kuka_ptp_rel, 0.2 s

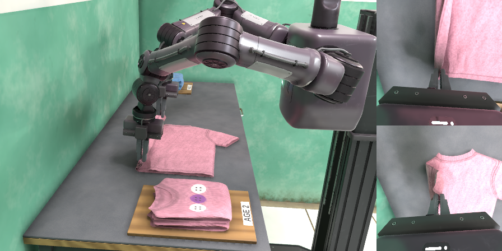R joints 114 31 -118 92 -72 16 61, 537 -162 867, 6 0 -100, -100 3 -6, 4. L joints 108 18 -122 83 -64 17 63, 559 99 820, 6 0 -100, -100 2 -6, 5. Torso joints 619. Base. Camera 374 1083 1317, 5 -93 -37, -100 -6 3

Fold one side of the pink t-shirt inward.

R: PTP_REL {A1 -0.37, A2 2.94, A3 0.49, A4 6.10, A5 1.12, A6 -4.08, A7 3.26}
R: GRIP(6.0)
L: PTP_REL {A1 0.04, A2 1.46, A3 0.30, A4 3.20, A5 0.85, A6 -2.84, A7 1.65}
L: GRIP(6.1)
